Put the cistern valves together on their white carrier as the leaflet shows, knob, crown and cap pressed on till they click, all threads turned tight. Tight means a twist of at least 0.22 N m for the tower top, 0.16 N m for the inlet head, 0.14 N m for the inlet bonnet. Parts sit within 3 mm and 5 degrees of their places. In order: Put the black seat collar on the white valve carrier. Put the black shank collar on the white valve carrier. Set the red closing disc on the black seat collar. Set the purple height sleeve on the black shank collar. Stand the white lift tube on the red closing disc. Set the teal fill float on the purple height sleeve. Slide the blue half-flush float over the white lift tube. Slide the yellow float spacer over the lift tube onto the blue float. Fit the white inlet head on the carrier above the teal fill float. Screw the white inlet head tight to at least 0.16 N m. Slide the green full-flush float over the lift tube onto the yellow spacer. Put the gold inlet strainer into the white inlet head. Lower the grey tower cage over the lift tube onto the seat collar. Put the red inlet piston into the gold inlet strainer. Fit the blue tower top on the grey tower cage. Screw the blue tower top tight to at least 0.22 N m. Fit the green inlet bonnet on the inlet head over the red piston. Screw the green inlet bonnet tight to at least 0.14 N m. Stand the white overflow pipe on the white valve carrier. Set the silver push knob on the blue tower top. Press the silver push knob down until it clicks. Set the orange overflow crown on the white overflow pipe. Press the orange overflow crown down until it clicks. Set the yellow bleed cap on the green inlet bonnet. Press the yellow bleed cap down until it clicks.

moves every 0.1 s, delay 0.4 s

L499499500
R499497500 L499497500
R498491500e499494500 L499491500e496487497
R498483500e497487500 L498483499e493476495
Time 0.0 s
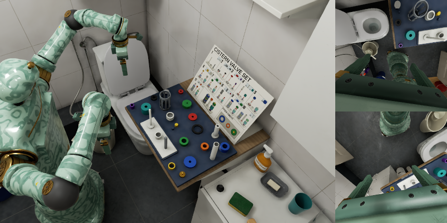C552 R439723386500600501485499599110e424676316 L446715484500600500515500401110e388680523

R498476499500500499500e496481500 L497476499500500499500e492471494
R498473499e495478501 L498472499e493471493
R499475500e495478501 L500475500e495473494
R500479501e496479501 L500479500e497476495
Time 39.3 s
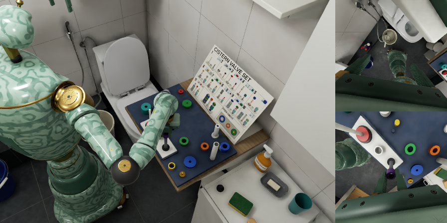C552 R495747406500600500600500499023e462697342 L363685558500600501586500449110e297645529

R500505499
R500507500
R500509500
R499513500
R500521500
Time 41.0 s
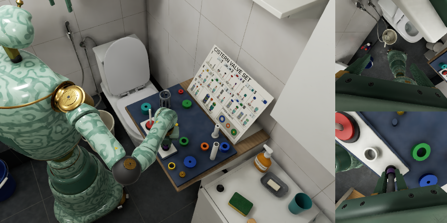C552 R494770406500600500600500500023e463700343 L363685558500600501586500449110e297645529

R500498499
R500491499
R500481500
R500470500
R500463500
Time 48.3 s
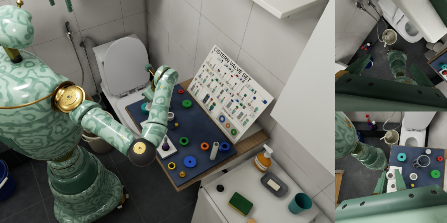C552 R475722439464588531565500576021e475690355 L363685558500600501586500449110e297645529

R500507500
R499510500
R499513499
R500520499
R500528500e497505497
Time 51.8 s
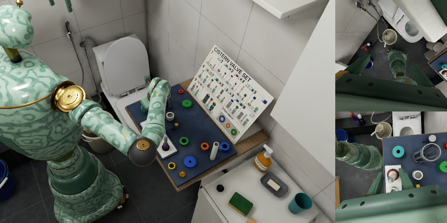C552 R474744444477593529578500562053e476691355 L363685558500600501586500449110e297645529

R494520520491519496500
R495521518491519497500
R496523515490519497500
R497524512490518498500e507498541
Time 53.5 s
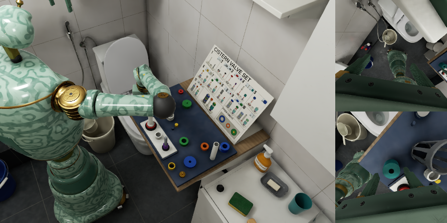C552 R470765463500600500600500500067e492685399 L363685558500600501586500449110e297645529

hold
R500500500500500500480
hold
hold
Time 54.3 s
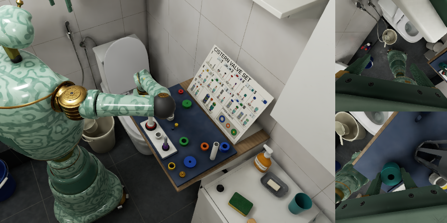C552 R470772463501600500600499500050e492688401 L363685558500600501586500449110e297645529

R500469498500505500497
R500459497500509500497
R502454493500514500497
R505453488500518500497
R508455482500519500497
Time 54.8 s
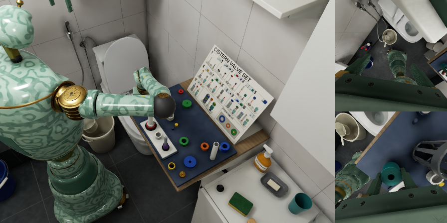C552 R470767463500600500600500498050e492687400 L363685558500600501586500449110e297645529

R511459476499519501497
R514464469499520501497
R516469464499520500497
R518475460499520500497
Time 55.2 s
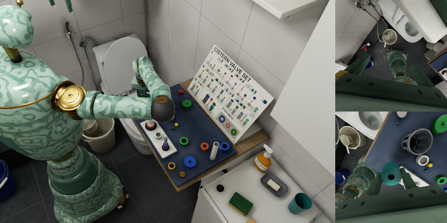C552 R471748460501600501597500477050e491682393 L363685558500600501586500449110e297645529

R519481458499520500497
R520488456499519500500
R521494454499519500500e477522461
R521501453499520500500
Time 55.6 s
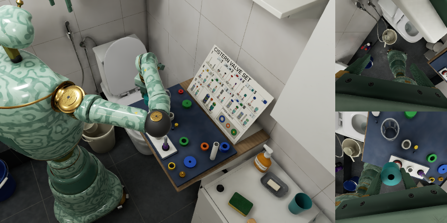C552 R477734447500600501587501450050e488682377 L363685558500600501586500449110e297645529

R521506454499520500500
R520514456499520499500
R519521459499520499500
R515527468499518500500e477515480
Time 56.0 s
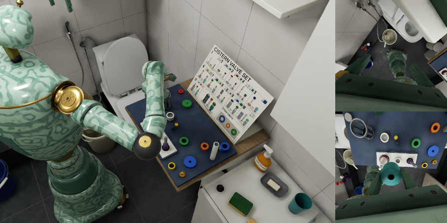C552 R485729428499600501570501428050e479689360 L363685558500600501586500449110e297645529

R511529478499515500500e482517486
R506523488500511499497
R502515495500507499500
R500507499
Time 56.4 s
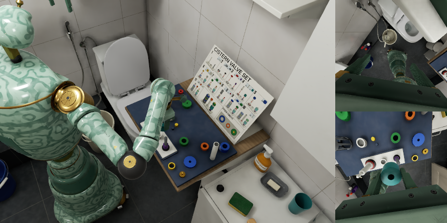C552 R492736410500600501547501412050e467696347 L363685558500600501586500449110e297645529

hold
hold
hold
hold
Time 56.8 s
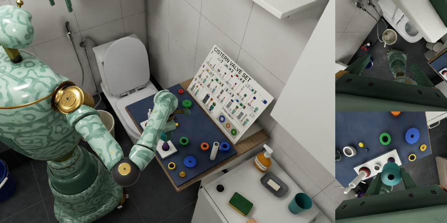C552 R494745406500600500534500406050e462702343 L363685558500600501586500449110e297645529

hold
R500501500
R500503500
R500504499
R499505499
R499507500
R500509500
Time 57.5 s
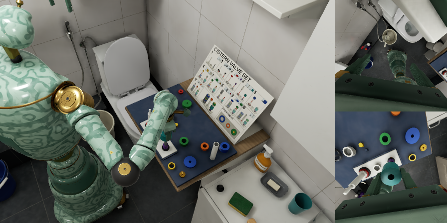C552 R494745406500600500534500406050e462702343 L363685558500600501586500449110e297645529

R500514500
R499519500
R500523500
R500524500
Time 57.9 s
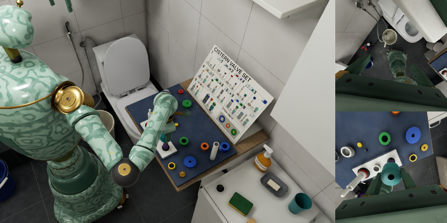C552 R494748406500600500534500406050e462702343 L363685558500600501586500449110e297645529

R499519500e500498500
R499512500e501495500
R500506499
hold
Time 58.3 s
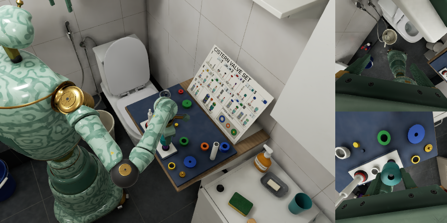C552 R494755406500600500534500406050e461704343 L363685558500600501586500449110e297645529

hold
R500500500
R500500500500500500511
hold
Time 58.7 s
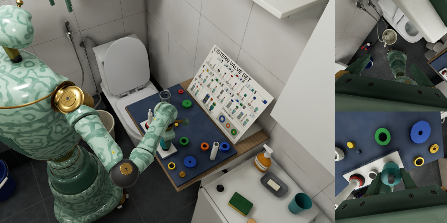C552 R494761406500600500534500406050e461703343 L363685558500600501586500449110e297645529

hold
hold
R499498500
R500490500
R502482500500502500500
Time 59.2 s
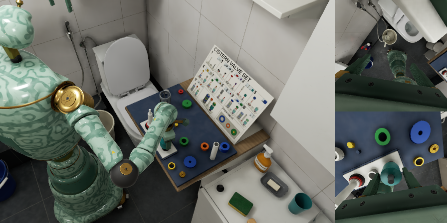C552 R494761406500600500534500406061e461703343 L363685558500600501586500449110e297645529

R509474500501507498500
R518470500501512495500
R529471499501516494500e508497506
R535475500501517493500
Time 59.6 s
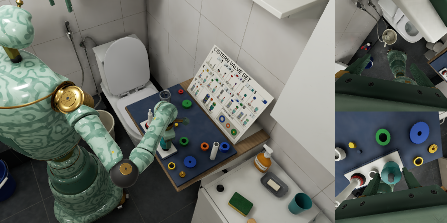C552 R494759406500600500534500406061e461703343 L363685558500600501586500449110e297645529

R539478500501517493500
R540481500500517493500
R542483500500518493500
R543486500499517493500e516493515
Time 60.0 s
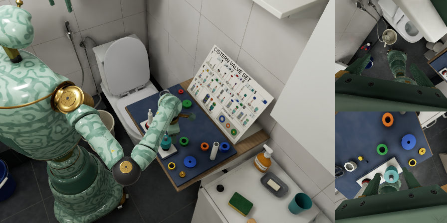C552 R503747406507600501516500401061e463701344 L363685558500600501586500449110e297645529

R545489500499517492500e518492519
R545492500498517492500e518492521
R545495500498517492500
R545499500498517493497
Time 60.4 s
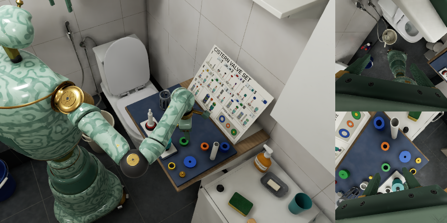C552 R521740405517599498491500400061e469697348 L363685558500600501586500449110e297645529

R544506500497518493497
R544512500497518493500
R540520500496517493500
R535526500496517493500
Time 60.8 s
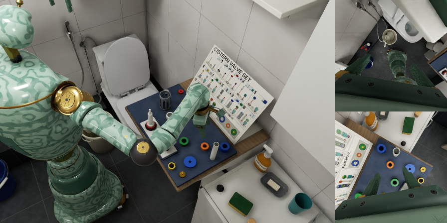C552 R539737405525596490466499406061e477693357 L363685558500600501586500449110e297644529

R527533500496517493500
R520540500496516494500
R512543499495515495500
R505541499496512496500
